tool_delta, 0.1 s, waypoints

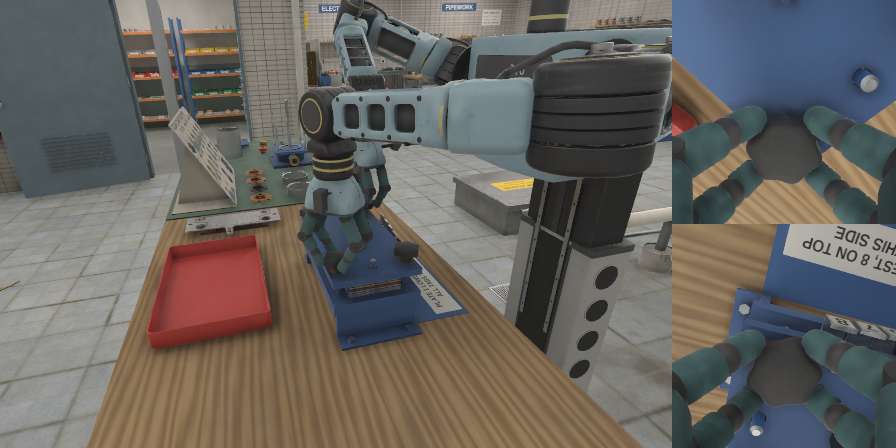R 53 299 780, 0 100 0, 51 0 -86, 19, tips 19 -18 130, 19 18 130, -19 20 130, -19 -20 131. L -9 300 541, 0 100 0, 88 0 -47, 20, tips 19 18 130, 19 -17 130, -19 -19 131, -19 20 131. Base. Camera 1291, -1 41 91, 100 3 0

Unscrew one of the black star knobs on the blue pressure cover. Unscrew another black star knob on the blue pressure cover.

R500501499500500433485t500514494i500476488m500476489r500526488 L500500498500500434485t500487495i500522490m500525488r500472487 B500499500
